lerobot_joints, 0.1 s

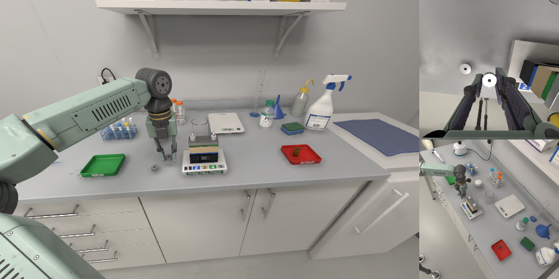R joints -49 114 75 103 63 98 -48, 676 -62 66, 0 0 -100, -19 -98 0, 24. Torso joints 574. Base. Camera 238 -34 421, 76 -32 -57, -39 -92 0
{"j1.pos": -49.3, "j2.pos": 113.8, "j3.pos": 75.1, "j4.pos": 102.8, "j5.pos": 63.2, "j6.pos": 97.9, "j7.pos": -47.5, "grip.pos": 20, "t1.pos": 573.9, "forward.pos": 0.0, "left.pos": 0.0, "turn_left.pos": 0.0}

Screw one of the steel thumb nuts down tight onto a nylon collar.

{"j1.pos": -46.7, "j2.pos": 117.4, "j3.pos": 72.0, "j4.pos": 97.7, "j5.pos": 59.7, "j6.pos": 102.0, "j7.pos": -64.6, "grip.pos": 15, "t1.pos": 572.6, "forward.pos": -0.1, "left.pos": 0.0, "turn_left.pos": 0.0}
